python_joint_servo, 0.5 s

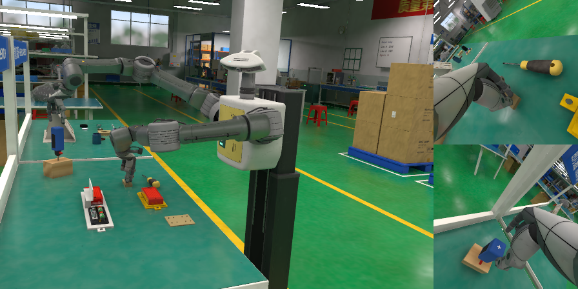R joints 108 63 -112 56 -93 73 -108, 768 -471 260, 0 0 -100, 51 -86 0, 45, tips 12 9 134, 16 93 135, 7 47 80, -11 43 71. L joints 86 15 -82 92 102 -48 -36, 496 -229 34, 6 -3 -100, 50 87 0, 0, tips 17 -42 135, 26 -58 135, 7 -58 136, -11 -44 68. Torso joints 640. Base. Camera 882 1393 568, -44 -87 -21, -90 43 6
right.servo_j([1.882, 1.098, -1.958, 0.971, -1.617, 1.282, -1.880])
right.gripper.move(0.045)
right.move_thumb(0.012, 0.009, 0.134)
right.move_index(0.016, 0.093, 0.135)
right.move_middle(0.007, 0.047, 0.080)
right.move_ring(-0.011, 0.043, 0.071)
left.servo_j([1.498, 0.256, -1.423, 1.598, 1.776, -0.831, -0.622])
left.gripper.move(0.000)
left.move_thumb(0.017, -0.042, 0.135)
left.move_index(0.026, -0.058, 0.135)
left.move_middle(0.007, -0.058, 0.136)
left.move_ring(-0.011, -0.044, 0.068)
torso.move(0.640)
base.move(0.000, 0.000, 0.000)

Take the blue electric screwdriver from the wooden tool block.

right.servo_j([1.885, 1.098, -1.958, 0.969, -1.616, 1.285, -1.883])
right.gripper.move(0.044)
right.move_thumb(0.012, 0.010, 0.134)
right.move_middle(0.007, 0.047, 0.079)
left.servo_j([1.552, 0.319, -1.389, 1.669, 1.824, -0.853, -0.592])
left.move_thumb(0.018, -0.046, 0.134)
left.move_index(0.026, -0.056, 0.135)
left.move_middle(0.007, -0.055, 0.135)
torso.move(0.639)
